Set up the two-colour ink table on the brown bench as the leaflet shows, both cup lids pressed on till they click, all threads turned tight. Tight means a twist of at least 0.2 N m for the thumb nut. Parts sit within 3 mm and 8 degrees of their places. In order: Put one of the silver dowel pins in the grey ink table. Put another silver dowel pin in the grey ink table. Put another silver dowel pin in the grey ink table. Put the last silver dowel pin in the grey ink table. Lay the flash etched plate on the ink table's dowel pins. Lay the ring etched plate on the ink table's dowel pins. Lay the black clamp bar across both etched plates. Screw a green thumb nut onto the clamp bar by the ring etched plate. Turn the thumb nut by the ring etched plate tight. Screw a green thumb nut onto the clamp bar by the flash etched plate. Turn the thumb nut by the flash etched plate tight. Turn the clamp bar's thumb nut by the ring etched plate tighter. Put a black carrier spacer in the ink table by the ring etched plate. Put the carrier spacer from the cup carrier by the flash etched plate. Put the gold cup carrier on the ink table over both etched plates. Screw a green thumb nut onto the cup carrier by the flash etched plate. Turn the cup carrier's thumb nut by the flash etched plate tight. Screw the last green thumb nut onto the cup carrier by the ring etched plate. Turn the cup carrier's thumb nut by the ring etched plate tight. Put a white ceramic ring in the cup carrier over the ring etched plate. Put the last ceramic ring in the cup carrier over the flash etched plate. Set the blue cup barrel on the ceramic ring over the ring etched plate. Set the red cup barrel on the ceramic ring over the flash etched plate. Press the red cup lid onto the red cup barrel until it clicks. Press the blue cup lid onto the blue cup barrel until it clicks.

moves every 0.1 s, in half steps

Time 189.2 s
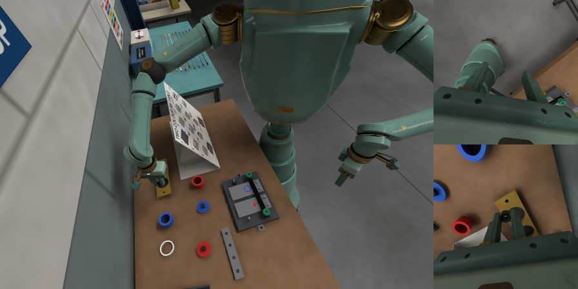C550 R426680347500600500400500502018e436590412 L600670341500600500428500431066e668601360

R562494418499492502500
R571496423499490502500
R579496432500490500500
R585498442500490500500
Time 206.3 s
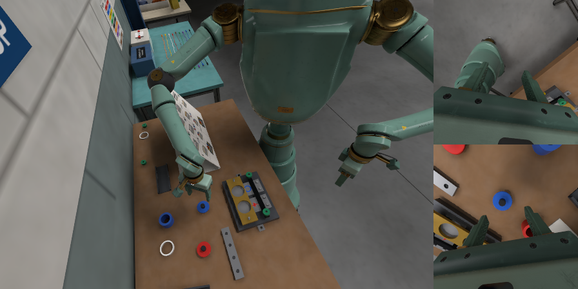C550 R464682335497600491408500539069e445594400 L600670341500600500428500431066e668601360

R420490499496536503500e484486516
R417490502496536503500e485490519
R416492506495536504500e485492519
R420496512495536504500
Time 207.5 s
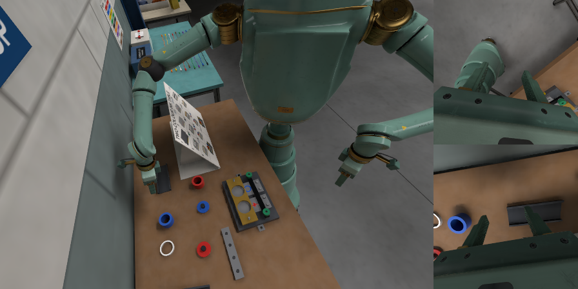C550 R416681350482598492464501593069e434590417 L600670341500600500428500431066e668601360

R444514581499512502500e479488550
R447514587
R449516591500500500500
R450520594
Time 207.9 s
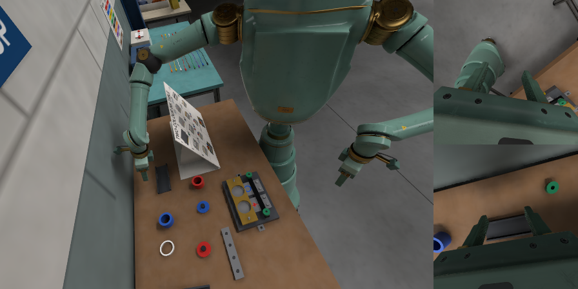C550 R402685370480598493472501596069e430588429 L600670341500600500428500431066e668601360

R452522590
R456524583
R461524570
R471524552
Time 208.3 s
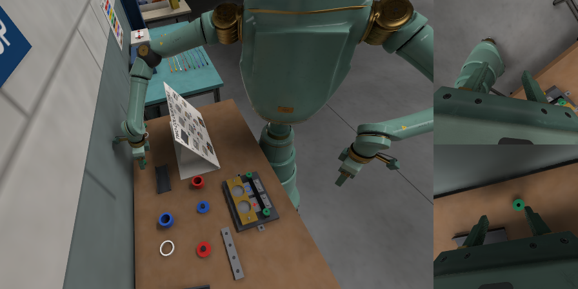C550 R393690388480598493472501596069e429587438 L600670341500600500428500431066e668601360

R482522531
R494516515
R499506506
hold
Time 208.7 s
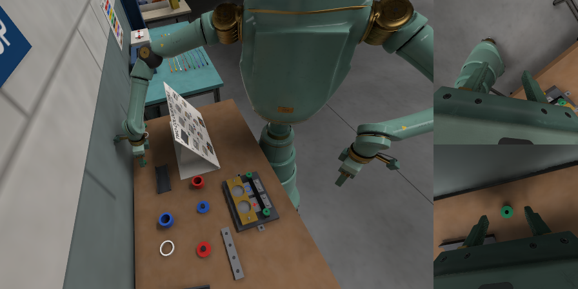C550 R390694392480598493472501596069e429589439 L600670341500600500428500431066e668601360

R500498500
hold
hold
R500510500500500500471
R497522501
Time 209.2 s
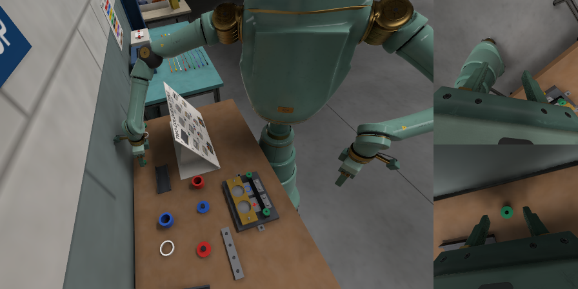C550 R390695392480598493472501596049e429589439 L600670341500600500428500431066e668601360

R497530501
R499530502
R502518501
R502506501
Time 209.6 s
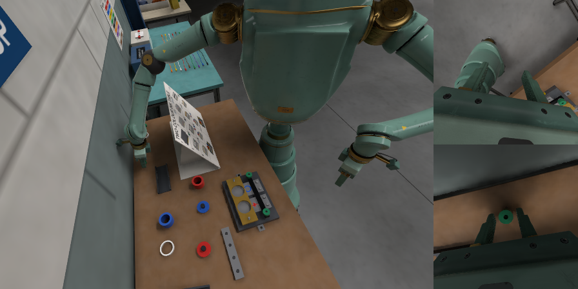C550 R390700393480598493472501596040e431594436 L600670341500600500428500431066e668601360

hold
hold
R500500500500500500460
hold
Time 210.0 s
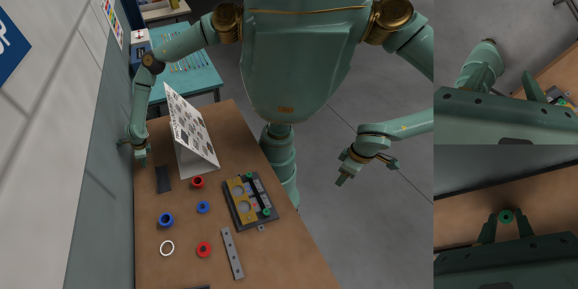C550 R390701393480598493472501596036e431594436 L600670341500600500428500431066e668601360

hold
hold
R500496500
R502480497500496500500
R509462489500490500500
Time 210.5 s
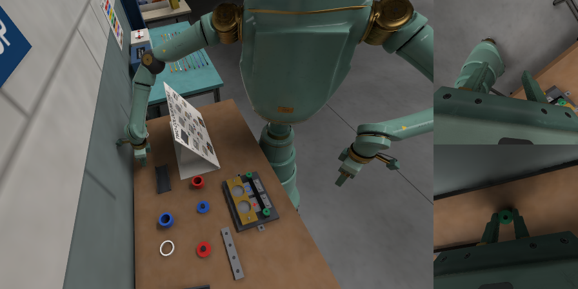C550 R390699392480598493471501596025e430593436 L600670341500600500428500431066e668601360

R524456465500472500500
R542456441500454500500
R554460425500444500500
R558466416500438500500e499490477
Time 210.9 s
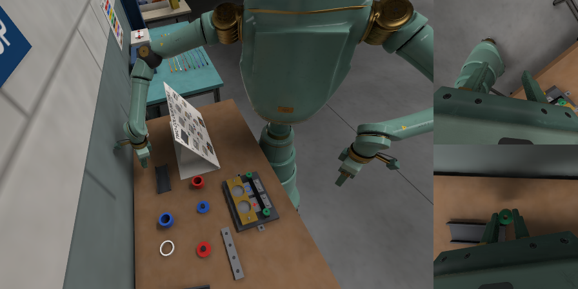C550 R398690381482598487443500582025e429588437 L600670341500600500428500431066e668601360

R562472413500436500500e502496467
R563474412500438500500e506502460
R565476412500438500500
R567478416501438498500
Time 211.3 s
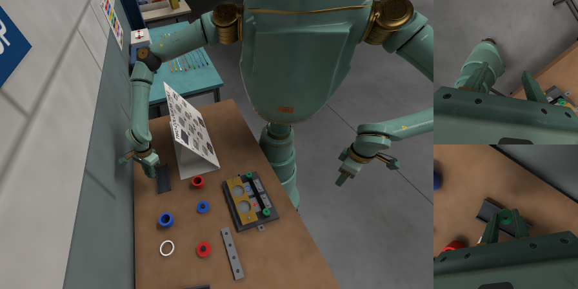C550 R412684361489598481411499546025e430588429 L600670341500600500428500431066e668601360

R570480420499438497500
R577482424498436499500
R581486428500438500500
R587488434500438500500
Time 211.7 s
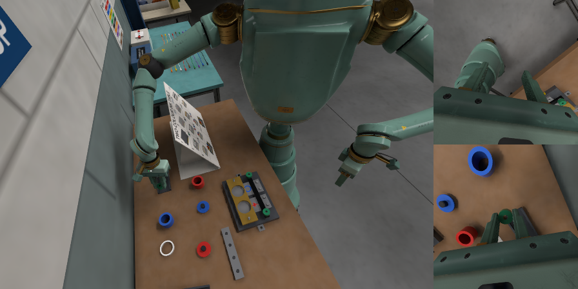C550 R426680347498598479400500506025e434590419 L600670341500600500428500431066e668601360

R592490441498438499500
R595492448498436499500e524504449
R598496456500438500500e528506445
R599498462500440500500
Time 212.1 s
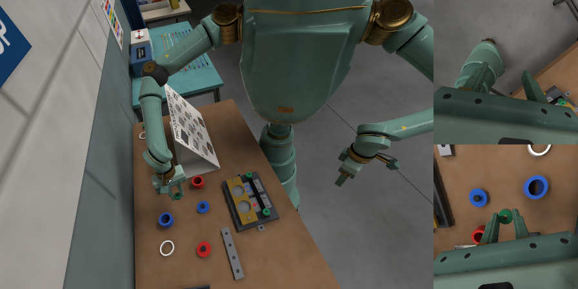C550 R449679333509598481411499454025e439592408 L600670341500600500428500431066e668601360

R603500468500446500500
R604502473500456500500
R606504474500474500500
R604506473
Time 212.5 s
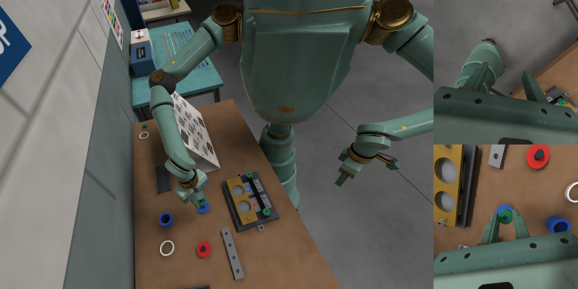C550 R472679326514598485431499428025e447595398 L600670341500600500428500431066e668601360

R604504473
R603504475e549506454
R603508475e556508453
R601510474e561512456
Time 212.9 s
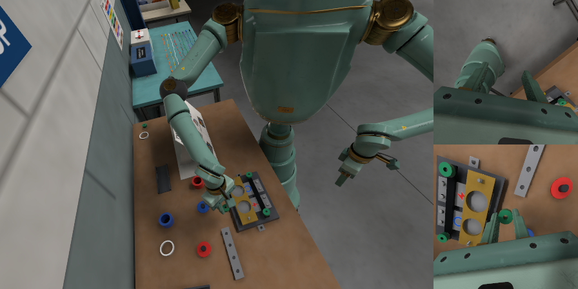C550 R492681321515598485431499428025e458598388 L600670341500600500428500431066e668601360

R590512479e560514462
R574514482e555514471
R552518488
R529518493
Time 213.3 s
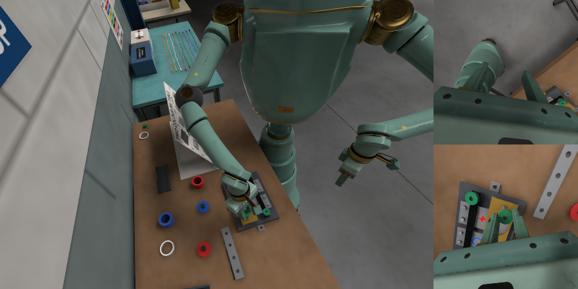C550 R511684316515598485431500428025e471601381 L601670341500600500428500431066e668601360

R510510499
R502502501
hold
hold
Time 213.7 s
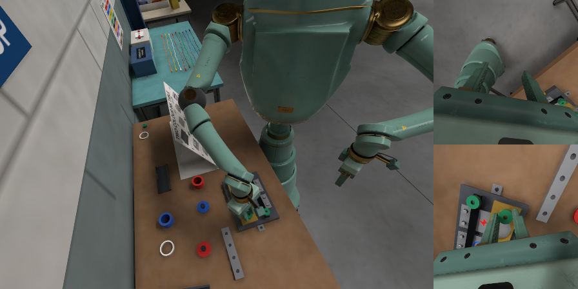C550 R513686315515598485431499428025e472602381 L600670341500600500428500431066e668601360

hold
R503502499
R503504499
R503506499
R500506500
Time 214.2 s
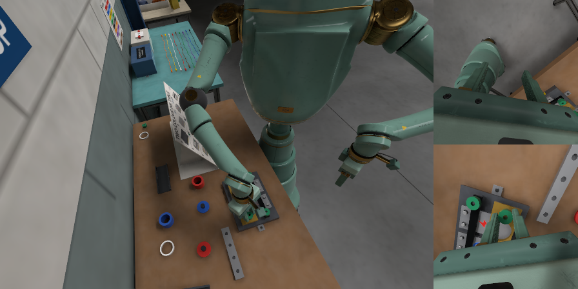C550 R513687315515598485431499428025e473603380 L600670341500600500428500431066e668601360

R499506502
R499506502
R500508500
R500508500
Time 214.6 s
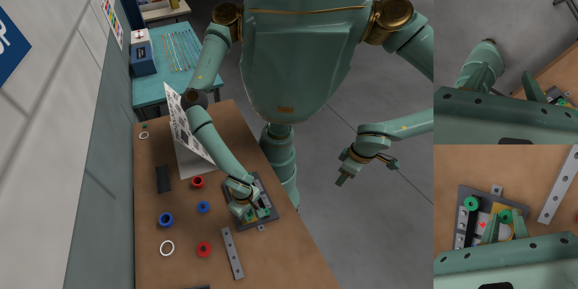C550 R513688315515598485431499428025e474604381 L600670341500600500428500431066e668601360

R500506500
R502504501
R502502501
hold
hold
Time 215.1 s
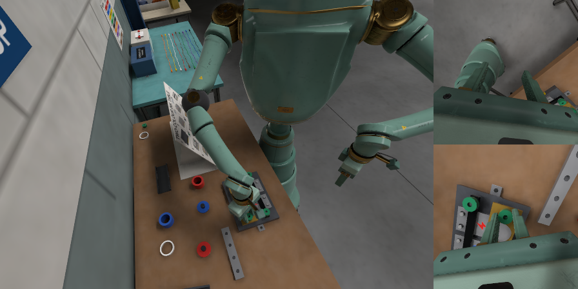C550 R513690315515598485431499428025e475604381 L600670341500600500428500431066e668601360

R502502501499500502511
hold
R500500500
hold
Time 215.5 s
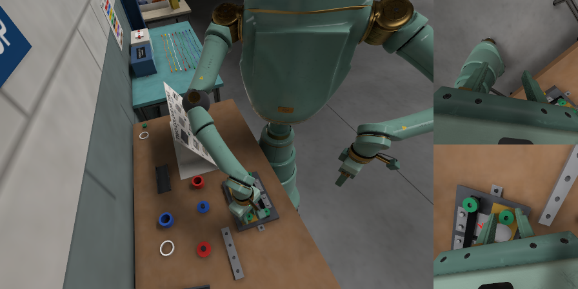C550 R513690315514598485431499428036e475604381 L601670341500600500428500431066e668601360

R497498501507488508500
R499500502521464528500
R500500500521436532500
R502498501511408518500
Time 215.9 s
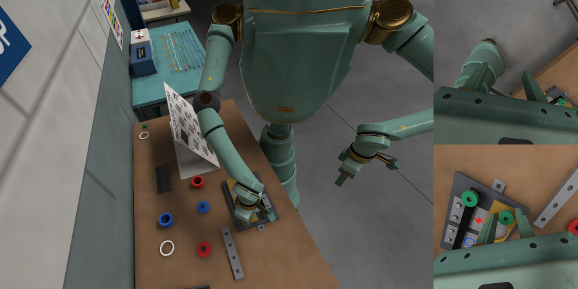C550 R513690315502600497452498412036e486604376 L600670341500600500428500431066e668601360

R501498503503392506500
R497498501500388500500e503500499
R500500500500388500500
R501500498500386500500
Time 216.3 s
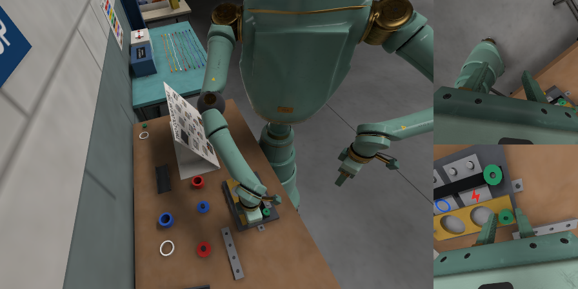C550 R513690315500600499534499406036e488605376 L600670341500600500428500431066e668601360

R502500501500390500500
R500500500500388500500e499498502
R499500502500388500500
R500498500500386500500
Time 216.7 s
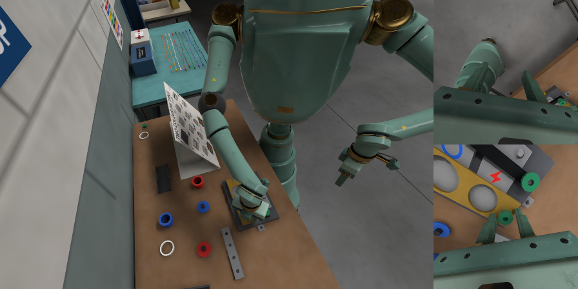C550 R513690315499600499593500463036e488605376 L600670341500600500428500431066e668601360

R500498500500412500500
R500500500500458500500
hold
hold
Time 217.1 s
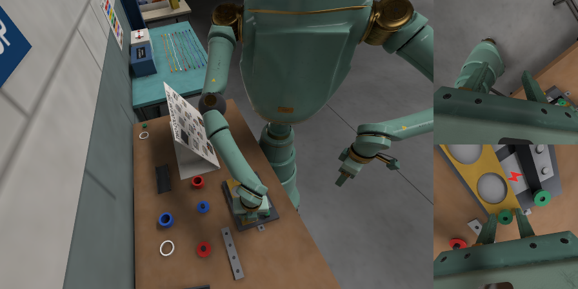C550 R513690315499600499600501502036e488606377 L600670341500600500428500431066e668601360

hold
R501500503500500500463
hold
R500498500
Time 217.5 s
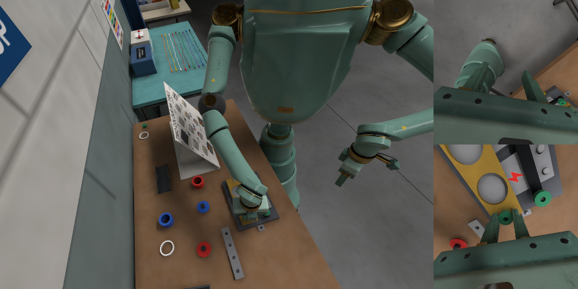C550 R513690315499600499600501502025e488606377 L600670341500600500428500431066e668601360

hold
R502498501498526499500
R502498501498570499500
R502498501501600498500e502494497
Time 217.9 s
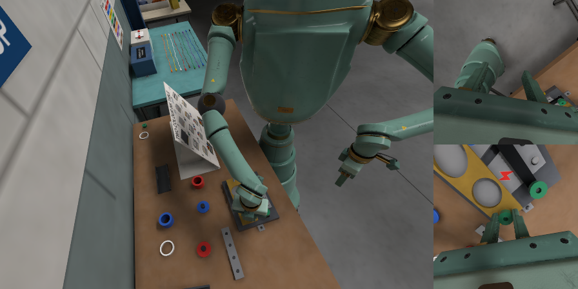C550 R513690315499600499597501477025e488606377 L600670341500600500428500431066e668601360

R502498501500610500500
R502498501498612499500
R502498501498612499500
R502498501500610500500e502494497
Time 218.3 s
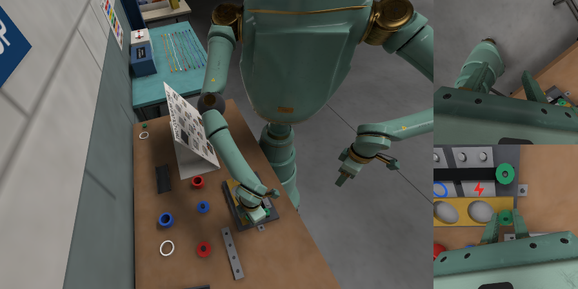C550 R513690315500600499539499408025e487605376 L600670341500600500428500431066e668601360

R502498501500610500500
R502498501500612500500
R502498501500612500500
R502498501498610499500e498494495
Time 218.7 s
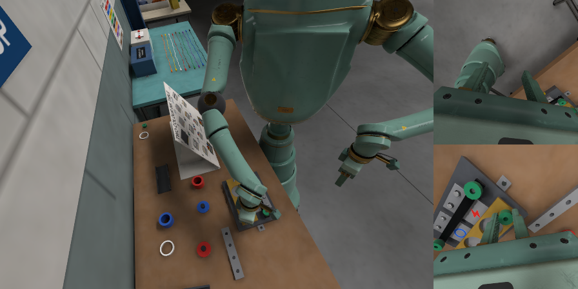C550 R513690315500600499457499410025e488604376 L600670341500600500428500431066e668601360

R502500501498612499500
R502500501500612500500
R502500501500610500500
R502500501500610500500e500492496
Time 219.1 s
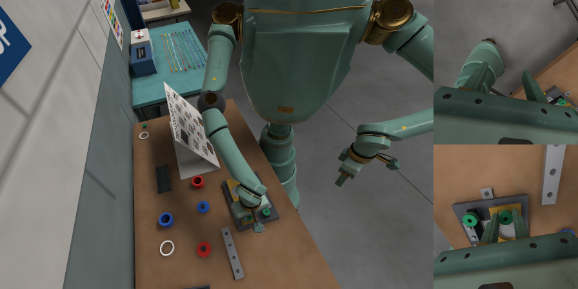C550 R513690315500600499407499463025e488604376 L600670341500600500428500431066e668601360

R502500501500610500500
R502500501500610500500
R502500501500610500500
R502500501500612500500
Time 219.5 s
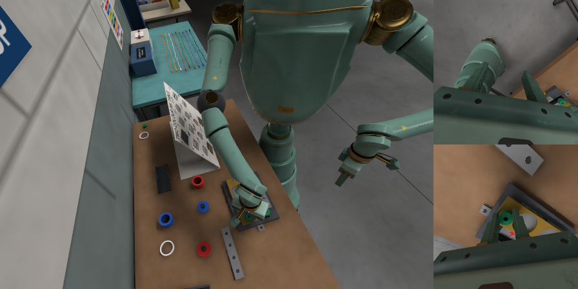C550 R513691315500600499416501554025e488602375 L600670341500600500428500431066e668601360

R502500501500610500500e503492495
R502500501500610500500
R502500501500612500500
R502500501500612500500
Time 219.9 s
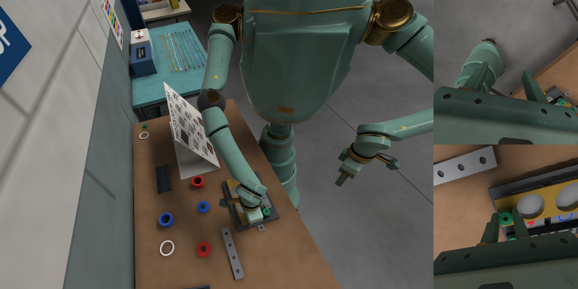C550 R513691315500600499485501599025e488601374 L600670341500600500428500431066e668601360

R502500501500612500500
R502500501500586500500
R502500501500542500500
hold
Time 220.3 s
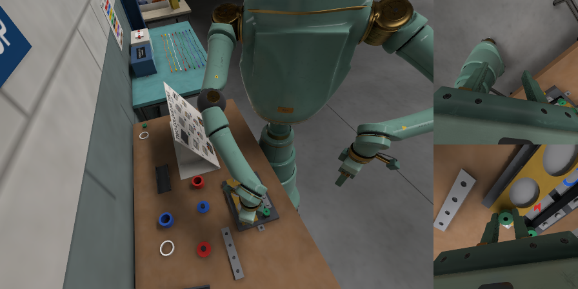C550 R513691315500600499535501594025e488601374 L600670341500600500428500431066e668601360

hold
R502500501500498500511
hold
hold
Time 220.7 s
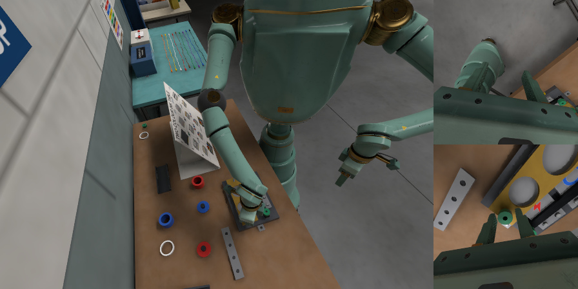C550 R513691315500600499534501594036e488601374 L601670341500600500428500431066e669601360

R497498501500500500500
R497498501500492500500
R500498500500454500500e503496499
R500500500500412500500
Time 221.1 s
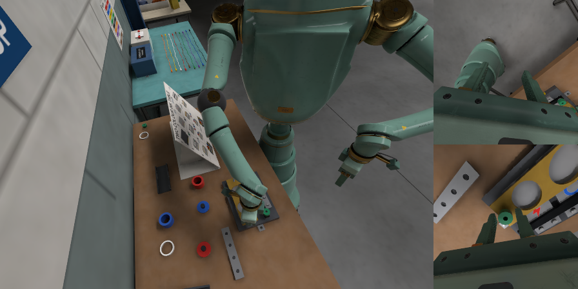C550 R513690315500600499511501599036e488600374 L600670341500600500428500431066e669601360

R500500500500392500500
R499500502500388500500
R497498501499388502500
R500498500500388500500e500500500
